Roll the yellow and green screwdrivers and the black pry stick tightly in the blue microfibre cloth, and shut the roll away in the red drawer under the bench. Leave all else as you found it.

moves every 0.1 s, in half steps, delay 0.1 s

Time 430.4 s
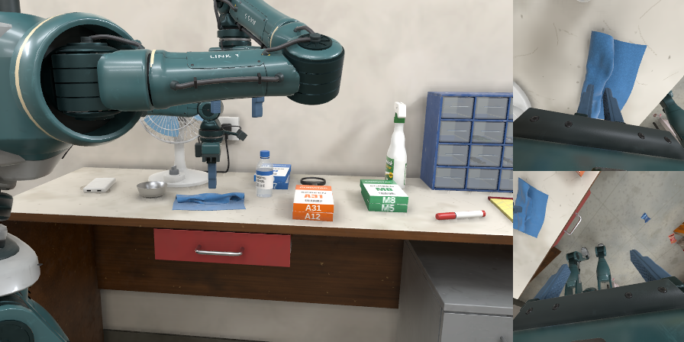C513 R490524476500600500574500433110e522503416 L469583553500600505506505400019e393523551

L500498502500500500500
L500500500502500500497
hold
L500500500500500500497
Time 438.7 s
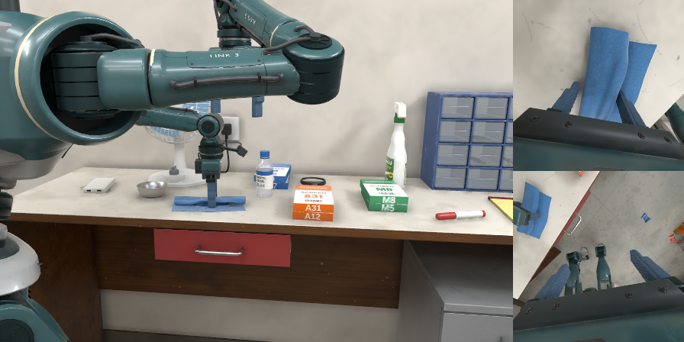C513 R490524475500600500574500433110e522503416 L469593549500600505506505400067e394527549

hold
L500502502500498500497
hold
L500502500502500500497
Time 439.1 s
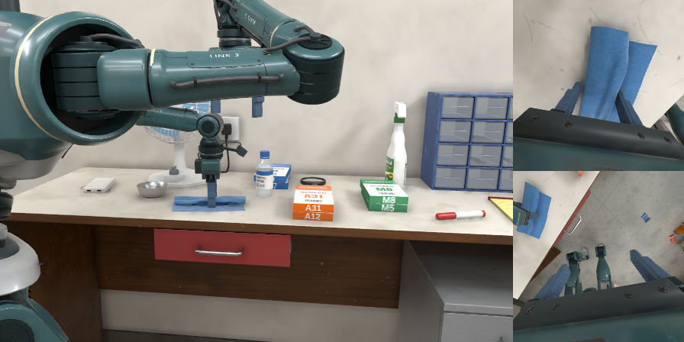C513 R490524475500600500574500433110e522503416 L469593549500600505506505400061e394527549

hold
L500502500500500500497
hold
L500502502500500500497
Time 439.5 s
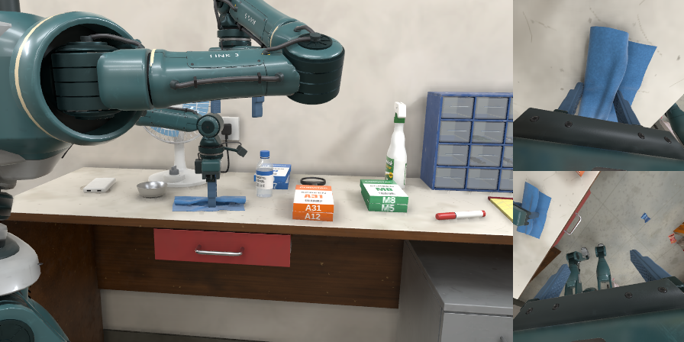C513 R490524475500600500574500433110e522503416 L469593549500600505506505400055e394527549

hold
L500502500502500500497
hold
L500502500500500500497
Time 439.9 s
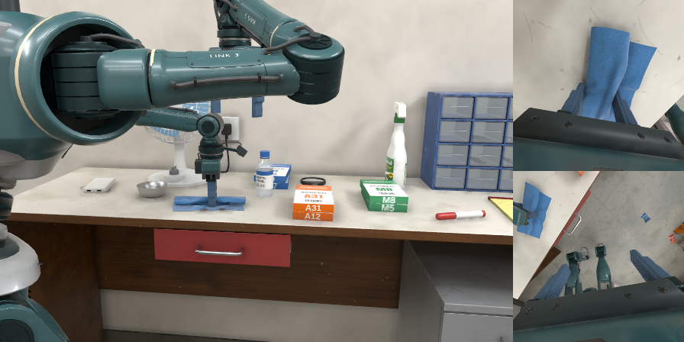C513 R490524475500600500574500433110e522503416 L469593549500600505506505400049e394527549

hold
L500502502500500500497
hold
L500502500502500500497
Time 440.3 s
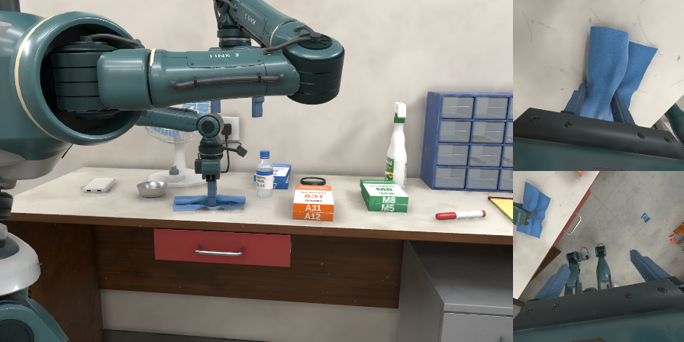C513 R490524475500600500574500433110e522503416 L469593549500600505506505400043e394528549

hold
L500502500500500500497
hold
L500502500500500500497
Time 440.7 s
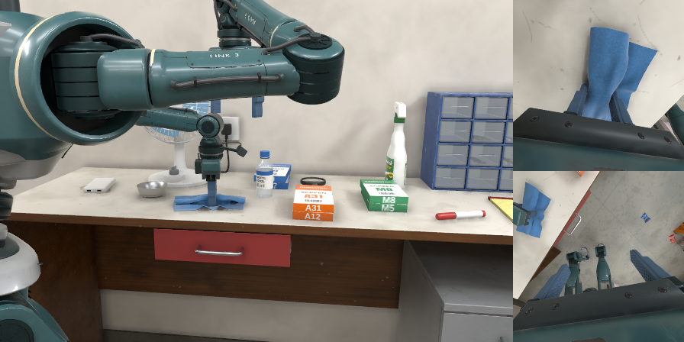C513 R490524475500600500574500433110e522503416 L469593549500600505506505400038e394527549

hold
hold
hold
hold
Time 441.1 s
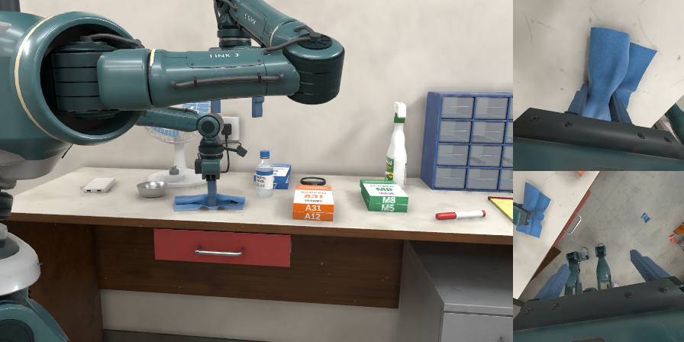C513 R490524475500600500574500433110e522503416 L469593549500600505506505400037e394528549

hold
L500500500500500500515
L500498500
L500496500
L500494500
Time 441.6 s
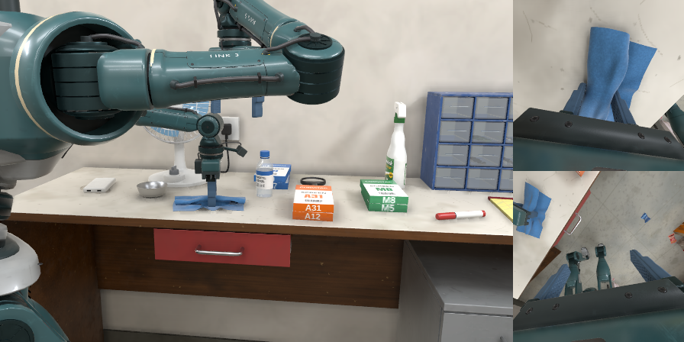C513 R490524475500600500574500433110e522503416 L469593549500600505506505400050e394527549

L500480500
L501464496500500500460
L502464482500500500460
L503476466498500500460
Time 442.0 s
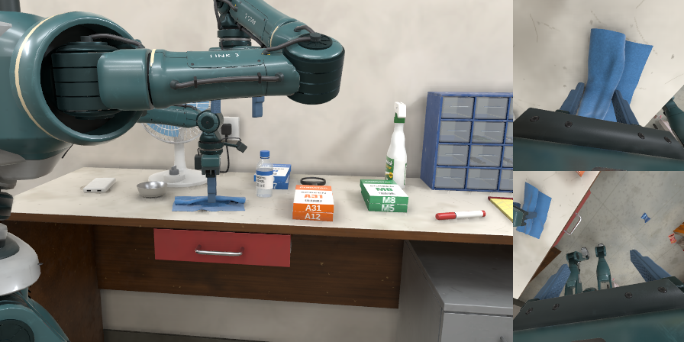C513 R490524475500600500574500433110e522503416 L469589548500600505506505400050e394526550

L503488460498500500460
L502494464498500502500
L501498478
L500500490
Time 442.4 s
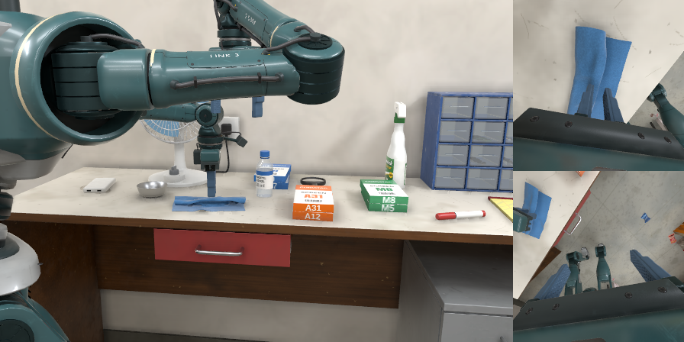C513 R490524475500600500574500433110e522503416 L469585541500600504506504400014e395525550

hold
hold
L501516496
L500532492
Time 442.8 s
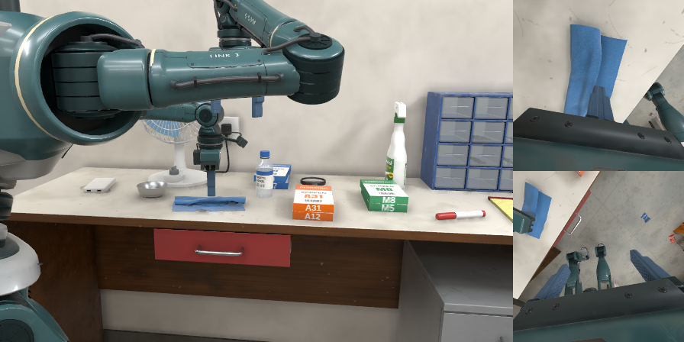C513 R490524475500600500574500433110e522503416 L469585540500600503506503400000e395525550

L499536494
L500528498
L500522500
L500514500
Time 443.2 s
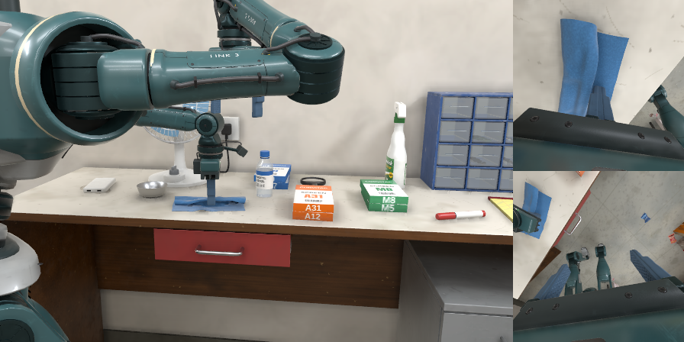C513 R490524475500600500574500433110e522503416 L469592538499600503506503400000e396528548

L500508500
L500502500
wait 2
L500502500500500500540
L500502500500500500540
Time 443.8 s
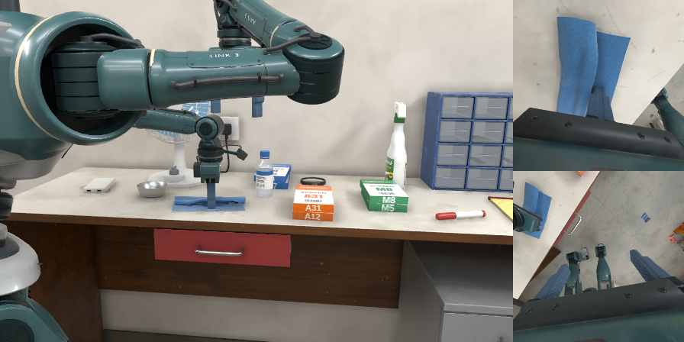C513 R490524475500600500574500433110e522503416 L469594538500600503506503400000e396529548

L500502500500500500540
L500502500500500500535
hold
hold
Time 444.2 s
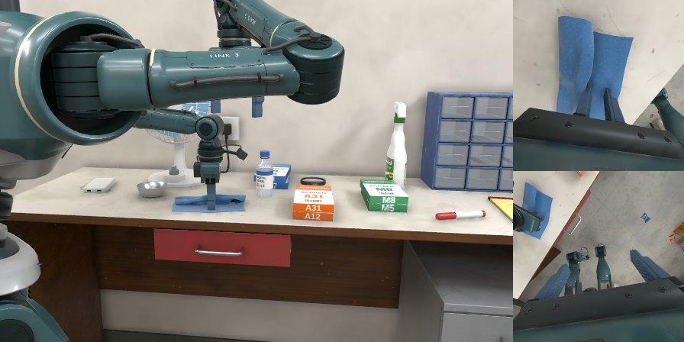C513 R490524475500600500574500433110e522503416 L470594538500600503506503400026e396529548

hold
hold
hold
hold
L499496496
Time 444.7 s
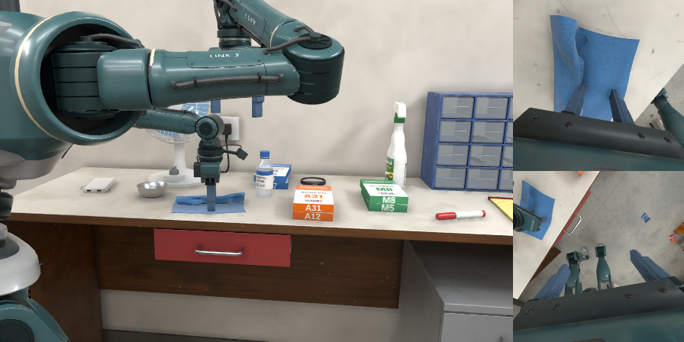C513 R490524475500600500574500433110e522503416 L470594538500600503506503400042e396529548

L499488494
L501476494e501484504
L500468498498500500460e498478508
L499466514496500499460
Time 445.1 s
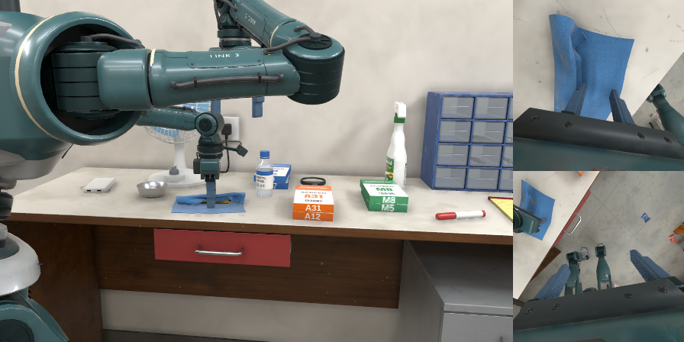C513 R490524475500600500574500433110e522503416 L470590537500600503506503400043e396528549

L497472530496500499460
L497484542496500499467
L498496547
L499504543
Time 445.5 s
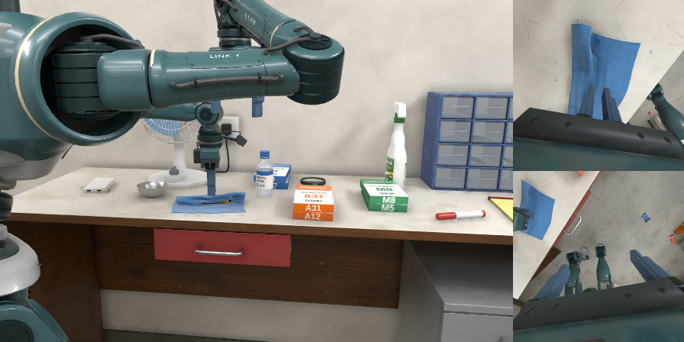C513 R490524475500600500574500433110e522503416 L469585543500600501506501400015e394525551

L499506533
L498506520
hold
hold
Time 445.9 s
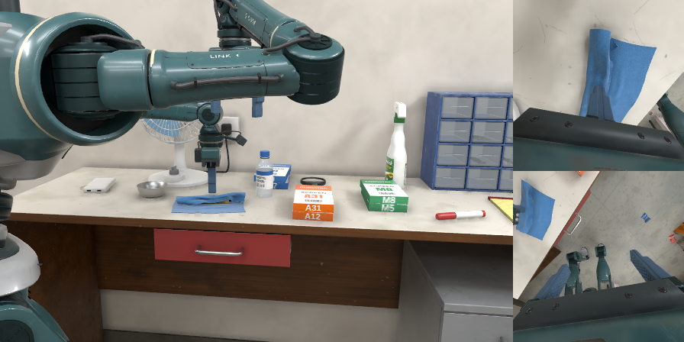C513 R490524475500600500574500433110e522503416 L469586550500600500506500400000e393525551

hold
L500508500
L500516500
L500520498
L500518498
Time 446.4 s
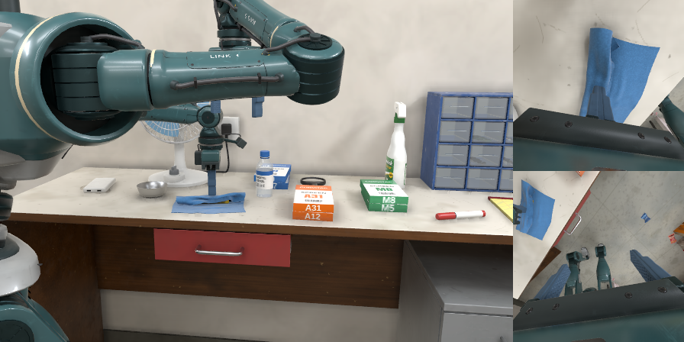C513 R490524475500600500574500433110e522503416 L469588550500600500506500400000e393526551

L500512500
hold
L500504500500500502500
hold
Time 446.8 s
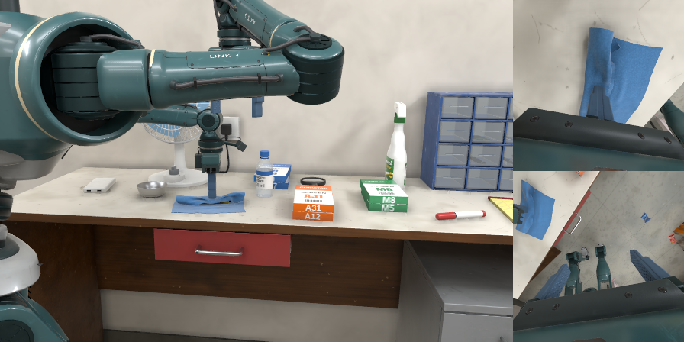C513 R490524475500600500574500433110e522503416 L469590550501600500506500400000e393527550

hold
hold
L500502492
L500502484
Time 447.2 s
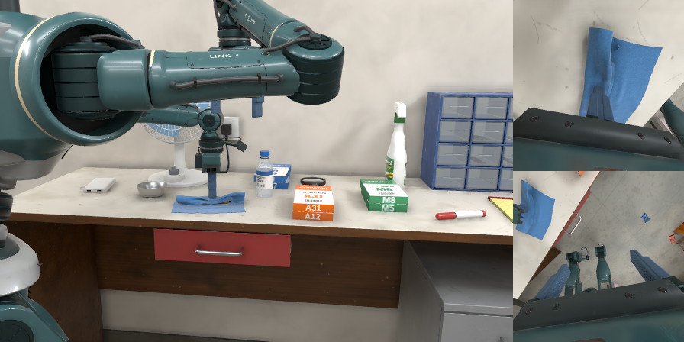C513 R490524475500600500574500433110e522503416 L469590550500600500506500400000e394527550

L500502480
L501502478
L501502478
L500502480
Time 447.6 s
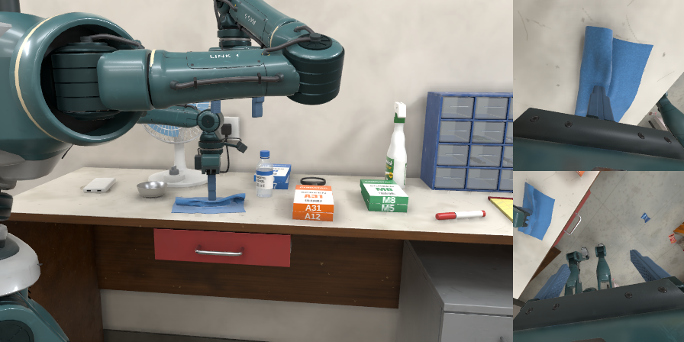C513 R490524475500600500574500433110e522503416 L469590545500600500506500400000e394527550

hold
L501502496
hold
hold
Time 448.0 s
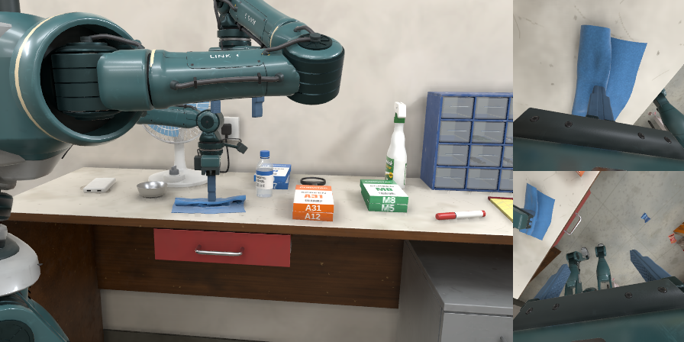C513 R490524475500600500574500433110e522503416 L469590543500600500506500400000e394527549

L499502514
L498502526
L499502533
L499502533
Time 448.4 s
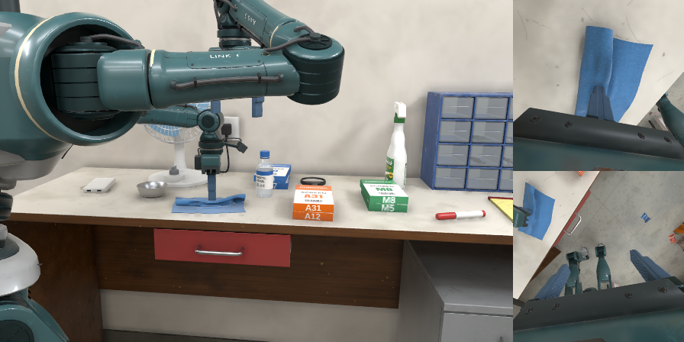C513 R490524475500600500574500433110e522503416 L469590546500600500506500400000e394527550

L499504533
L497500530
L498486518
L500474500500500500520
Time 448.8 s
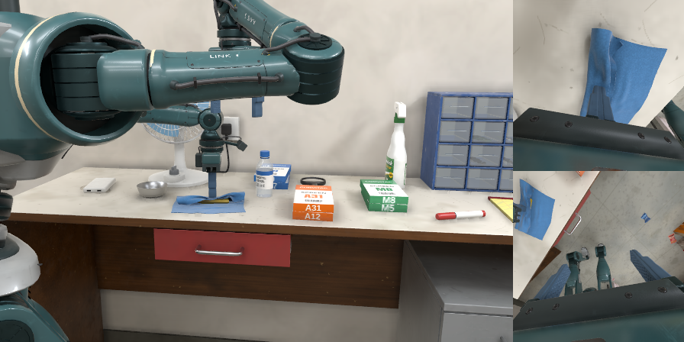C513 R490524475500600500574500433110e522503416 L468590553500600500506500400000e394527550

L501472476e497480505
L500480455e497486503
L500490445
L501496439
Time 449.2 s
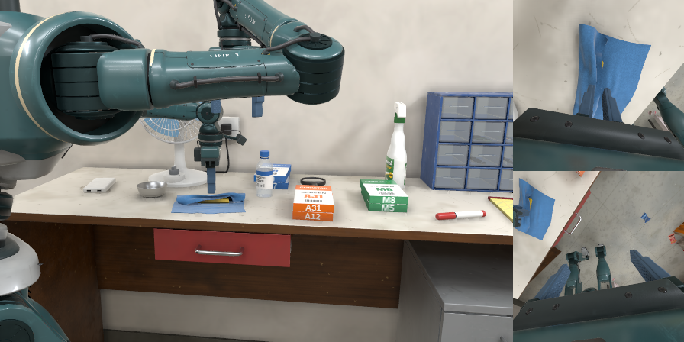C513 R490524475500600500574500433110e522503416 L469585548500600500506500400016e393524551

L502498437
L501498441
L501498451
L500498463
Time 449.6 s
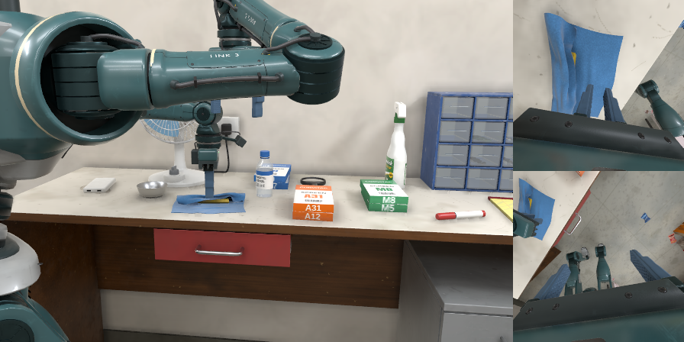C513 R490524475500600500574500433110e522503416 L469584533500600500506500400020e395525550

L500500480
L499500494
hold
hold
L501518494
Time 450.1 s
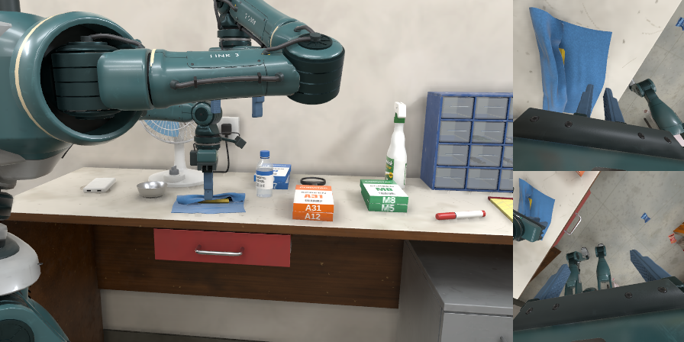C513 R490524475500600500574500433110e522503416 L469584529500600500506500400020e396526549

L500538490
L500542492
L500534498502500498500
L500524500
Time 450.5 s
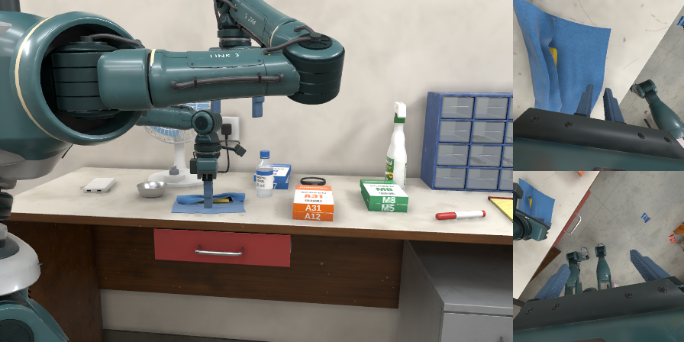C513 R490524475500600500574500433110e522503416 L469590528500600500506500400020e396529548

L500518500500500500500
L500510500
hold
hold
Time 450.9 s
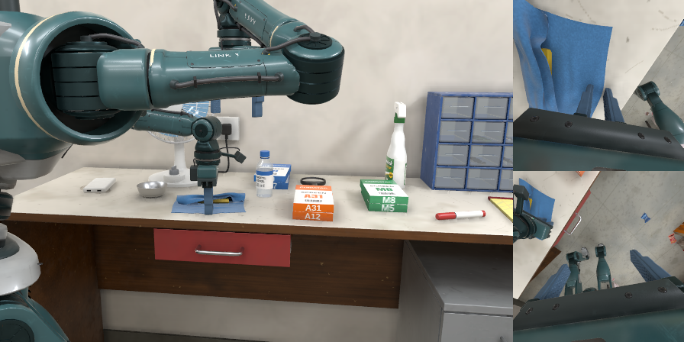C513 R490524475500600500574500433110e522503416 L469594528500600501506501400020e396530547

L500506500500500500495
hold
hold
L498504500498500500495
hold
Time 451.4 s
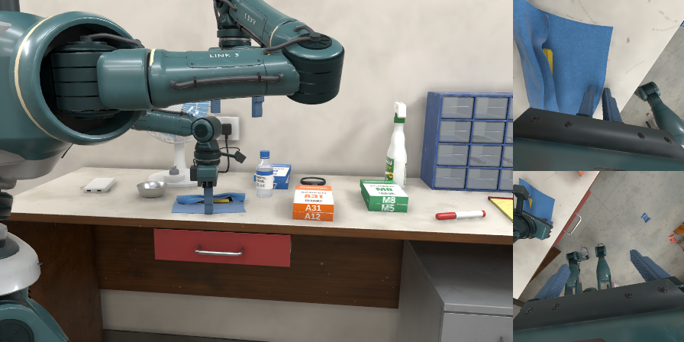C513 R490524475500600500574500433110e522503416 L469594528500600501506501400015e396530547

L498506498500500502497
hold
L500506498500500500497
hold
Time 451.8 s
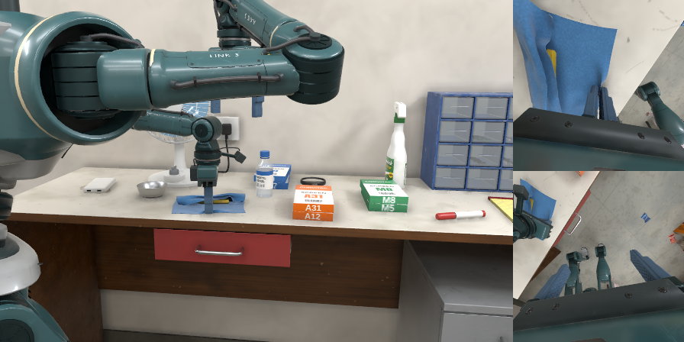C513 R490524475500600500574500433110e522503416 L469594528500600501506501400005e397530547

hold
hold
hold
L499492506496500501505
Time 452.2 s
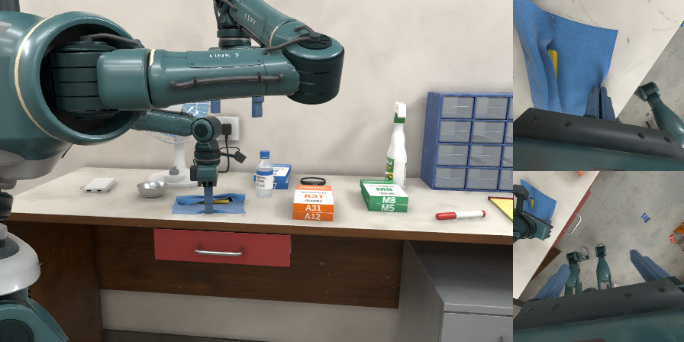C513 R490524475500600500574500433110e522503416 L469594528500600502506502400002e396530547

L499478514
L499470522496500499500
L499470524494500499500
L497472532492500500500e489480512
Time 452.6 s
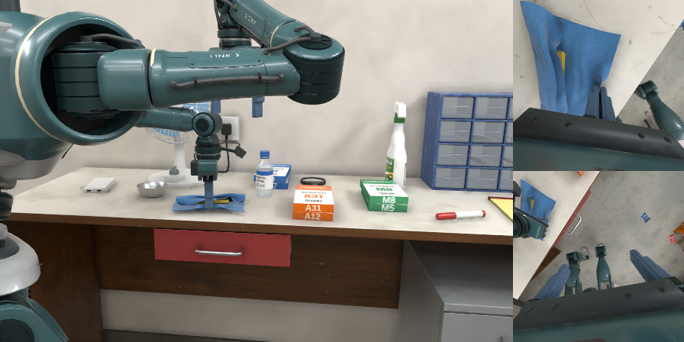C513 R490524475500600500574500433110e522503416 L469590531500600499506499400002e395529549

L498474536490500500500
L497482540490500500500
L497488542490500500500
L499492543490500498500
